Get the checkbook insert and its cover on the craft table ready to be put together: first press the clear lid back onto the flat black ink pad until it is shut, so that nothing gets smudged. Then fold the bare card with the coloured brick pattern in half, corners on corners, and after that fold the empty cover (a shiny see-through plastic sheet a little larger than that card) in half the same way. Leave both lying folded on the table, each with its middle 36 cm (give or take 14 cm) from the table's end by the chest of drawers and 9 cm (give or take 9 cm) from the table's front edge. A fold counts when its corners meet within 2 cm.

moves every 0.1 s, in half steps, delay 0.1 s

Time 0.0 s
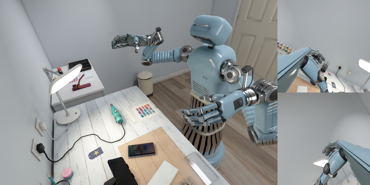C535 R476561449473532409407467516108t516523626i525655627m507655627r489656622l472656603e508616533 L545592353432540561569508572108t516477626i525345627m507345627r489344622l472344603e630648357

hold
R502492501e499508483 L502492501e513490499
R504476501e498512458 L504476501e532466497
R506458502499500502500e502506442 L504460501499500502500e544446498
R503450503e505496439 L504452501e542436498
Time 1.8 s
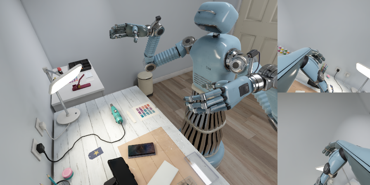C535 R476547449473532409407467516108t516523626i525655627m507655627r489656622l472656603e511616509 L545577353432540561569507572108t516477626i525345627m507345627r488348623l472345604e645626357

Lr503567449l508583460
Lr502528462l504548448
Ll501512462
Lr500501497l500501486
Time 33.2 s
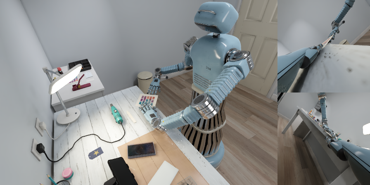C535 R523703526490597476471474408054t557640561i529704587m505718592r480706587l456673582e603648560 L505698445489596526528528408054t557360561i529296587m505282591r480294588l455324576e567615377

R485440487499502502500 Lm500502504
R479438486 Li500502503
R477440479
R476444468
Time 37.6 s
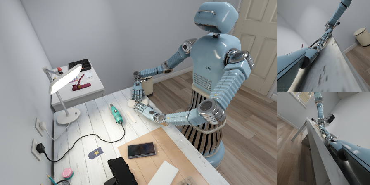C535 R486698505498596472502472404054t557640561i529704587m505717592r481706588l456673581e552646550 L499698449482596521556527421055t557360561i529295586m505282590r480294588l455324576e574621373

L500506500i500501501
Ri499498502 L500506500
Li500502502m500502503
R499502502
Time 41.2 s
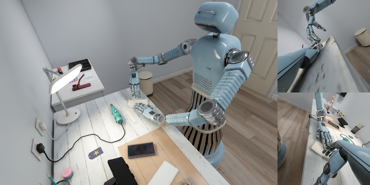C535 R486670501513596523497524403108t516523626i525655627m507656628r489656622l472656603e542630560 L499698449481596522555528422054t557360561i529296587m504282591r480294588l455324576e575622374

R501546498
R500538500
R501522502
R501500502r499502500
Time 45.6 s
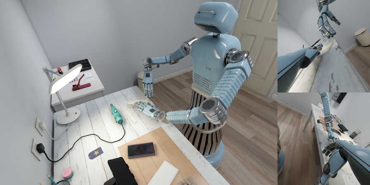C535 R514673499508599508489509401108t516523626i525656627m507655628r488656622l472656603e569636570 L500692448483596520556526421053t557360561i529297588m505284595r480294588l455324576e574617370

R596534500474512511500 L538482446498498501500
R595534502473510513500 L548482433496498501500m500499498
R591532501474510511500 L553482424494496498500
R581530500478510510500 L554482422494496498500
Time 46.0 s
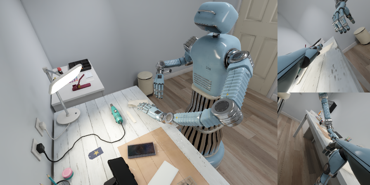C535 R535680499498599487480487403108t516523626i525656627m507655628r488656622l472656603e604640567 L508687435481597516557524422054t557360561i529296587m505282591r480294588l455324576e583611361

R565526500483508508500 L554482420496498499500
R546518501488504505500 L554482420496498499500
R527510501493502502500 L554482422494498500500
R510504501 L554482422494498500500
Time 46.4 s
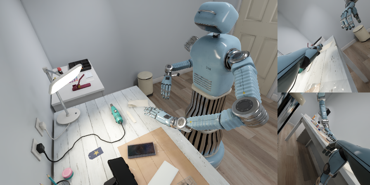C535 R547685498491597476476474406108t516523626i525656627m507655628r488656622l472656603e626638558 L520683417481597512560522423054t557360561i529296587m505282591r480294588l455324576e597603351

L556482420496498499500
R500500500 L556482420496496499500
L554482420494496498500
R500500500500500500500 L554482420494498498500
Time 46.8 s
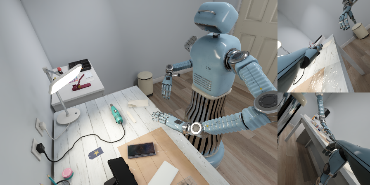C535 R547685498491597475476474406108t516523626i525656627m507655628r488656622l472656603e628638557 L532679400480598508562519423054t557360561i529296587m505282591r480294588l455324576e612594345

L554482420494498498500
L554484420494496498500
L556484420496496499500
L556482420496498499500
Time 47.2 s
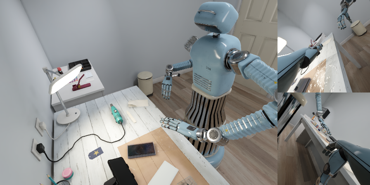C535 R547685498491596475476474407108t516523626i525656627m507655628r488656622l472656603e628638557 L544675382480598504563516424054t557360561i529296587m505282591r480294588l455324576e624585344

L554482420494498498500
L552482419494496498500
L552484421494496498500
L547484430494498498500
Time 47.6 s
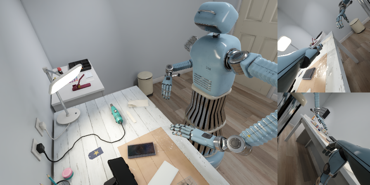C535 R547685498491596475476474407108t516523626i525656627m507655628r488656622l472656603e628638557 L556671365480598500565513425054t557360561i529296587m505282591r480294588l455324576e635578345

L539488445496498499500
L527492462498498499500
L515496477
L505498491498500499500
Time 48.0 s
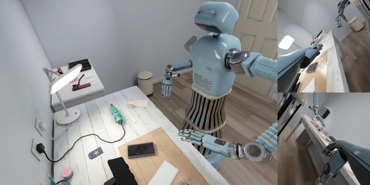C535 R547685498491596475476474407108t516523626i525656627m507655628r488656622l472656603e628638557 L564668354480598497566512426054t557360561i529296587m505282591r480294588l455324576e641575346

hold
hold
hold
Rt502501501i500501499
Rt525516502i501513494m500508499r500503500
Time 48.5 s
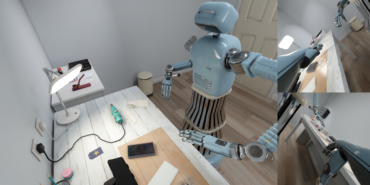C535 R547685498491597475476474407108t516523626i525656627m507655628r488656622l472656603e628638557 L564668354480598497566511426054t557360561i529296587m505282591r480294588l455324576e641575346

Rt555549490i502528484m499529493r499516495l497503497
Rt560577465i503535475m499545482r496530487l493506494
Rt528589441i502529473m498546473r494539475l488514484
Rt488572444m499529477r494532473l486518475
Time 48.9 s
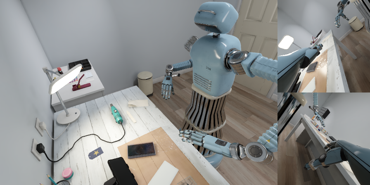C535 R547685498491597475476474407100t571567617i527683612m506685621r487673617l470657602e628638557 L564668354480598497566511426054t557360561i529296587m505282591r480294588l455324576e641575346

Rt474542466i501510487m499513485r496518480
Ri501506492m499506490r498507489l495507488
Ri501504494r499502496
Rt498501500i500501499l499503495
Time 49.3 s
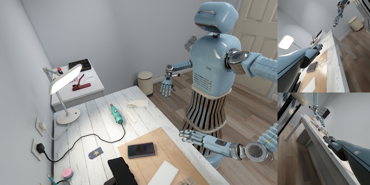C535 R547685498491596475476474407053t561639561i529702590m505715595r481705589l457673583e628638557 L564668354480598497566511426054t557360561i529296587m505282591r480294588l455324576e641575346

Rt515487511i499492511m501496506r500499502
Rt524460535i498481522m501478523r502490513l501500500
Rt506431555i497462532m502460530r505474525l506493511
Rt463412556i497468524m502450525r507462528l511488518
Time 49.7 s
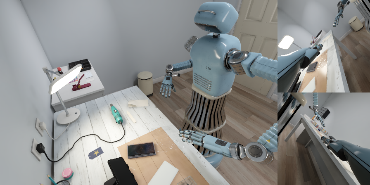C535 R547685498491597475476474407059t574626573i528695600m505710602r481703592l456675579e628638557 L564668354480598497566511426054t557360561i529296587m505282591r480294588l455324576e641575346

Rt441423534i498473516m501466513r506465519l512487517
Rt452455512r503478509l509492510
Rt477475498m500491501r501489503l504496504
Rt489489497m500494500l503496504
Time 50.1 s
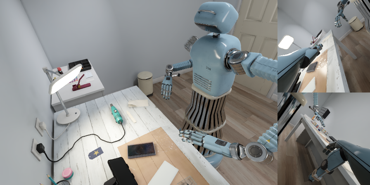C535 R547685498491597476476474406108t528533629i525658627m507661628r488660621l469661598e628638557 L564668354480598497566511426054t557360561i529296587m505282591r480294588l455324576e641575346

Ri500499500l502497503
L497500503
Rl501500500 L489502516
L476504533502500501500
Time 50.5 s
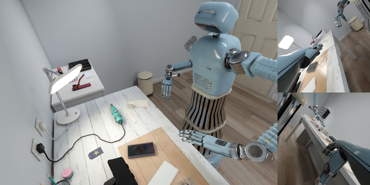C535 R547685498491597475476474406108t517523626i525655627m506655627r489656622l472656603e628638557 L564668354480598497566511426054t557360561i529296587m505282591r480294588l455324576e641575346

R496498501 L460508553504500499500
R485488502503498497500 L449510569504500499500
R466474503510494495500 L444512578504500501500
R445460505515492492500e421506544 L443512582506500502500e457520492
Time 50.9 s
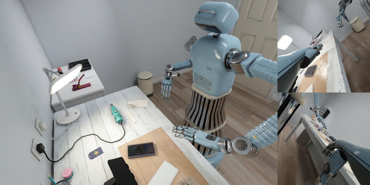C535 R546684498492597476476475406108t517523626i525655627m506655628r489656622l472656603e626638559 L556670364481598499566512426054t557360561i529296587m505282591r480294588l455324576e637577345

R427448506517490490500 L441512581506502502500
R417446505520490489500 L441512581506502502500
R410454508519490491500 L441512581506500502500
R408464509519492493500 L442512579506500502500
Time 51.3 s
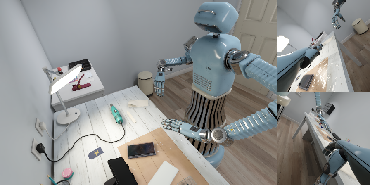C535 R532674500500599489482489402108t517523626i525655627m506655628r489656622l472656603e603638570 L543673382480598503566515426054t557360561i529296587m505282591r480294588l455324576e626583344

R404478510519492493500 L444514580506500500500
R400490509519492493500 L442512579506500502500
R397494510516492494500 L441512581506500502500
R397492510516492496500 L441512581506500502500
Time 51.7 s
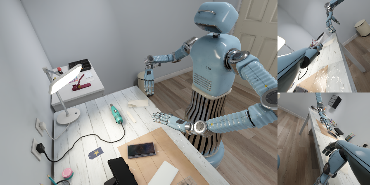C535 R511669503507600504489504401108t517523626i525655627m506655628r489656622l472656603e572633573 L530676400481598507566518427054t557360561i529296587m505282591r480294588l455324576e614591345

R400492509516492496500 L442512579506502502500
R400494509516492494500 L442514579506502502500
R402494509516492494500 L442514579506500502500
R414494509515492498500 L441512581506500502500
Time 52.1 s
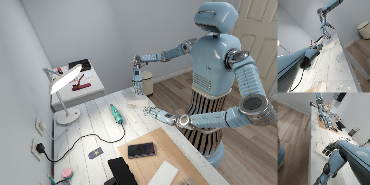C535 R489668505512598516496517401108t517523626i525655627m506655628r489656622l472656603e547627566 L517679417481598511565521427054t557360561i529296587m505282591r480294588l455324576e599600349

R438494505513496499500 L441512581506500502500
R464496502508498500500 L442512579506500502500
R485500502 L442512579
L445516576503500503500
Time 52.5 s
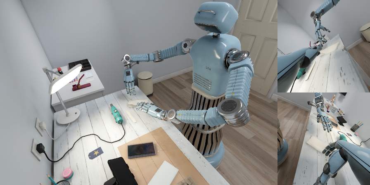C535 R475666507514596525501525403108t517523626i525655627m506655628r489656622l472656603e532621556 L505682435481597515565523428054t557360561i529296587m505282591r480294588l455324576e585609358

L454524566506500502500
R501498498 L467534549
L482542526
L495548511
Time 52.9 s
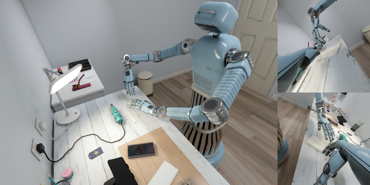C535 R474667508513596526501526403108t517523626i525655627m506655628r489656622l472656603e532621556 L495687450482597518565526428054t557360561i529296587m505282591r480294588l455324576e575617370

L499546504
L500538500
R502500501 L500526500
L501516498
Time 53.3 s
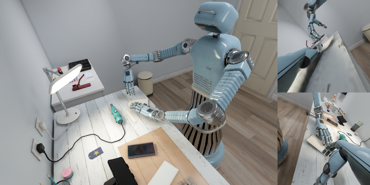C535 R474667507513596526501526403108t517523626i525655627m506655628r489656622l472656603e532621556 L494697451481597518565526429054t557360561i529296587m505282591r480294588l455324576e575624375

L502510499
Lm500501503
Li500502503r500500501
Lm500502504
